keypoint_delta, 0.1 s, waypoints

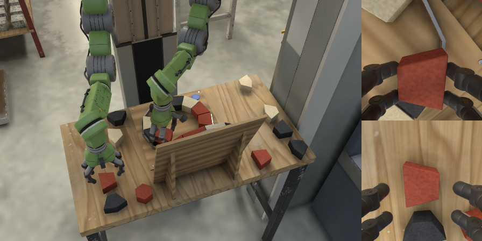R -259 1078 665, 0 100 0, 94 0 34, 69, tips 18 -43 147, 18 42 146, -18 43 146, -18 -43 147. L -64 1077 832, 0 100 0, -43 0 -90, 46, tips 18 31 146, 18 -32 146, -18 -32 146, -18 31 146. Base. Camera 1161, 0 77 64, 100 0 0

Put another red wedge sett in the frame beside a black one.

R498517501496499500506499500t500500500i500500500m500500500r500500500 L500503499507500513494500487t500480493i500530489m500530489r500471490 B500500500
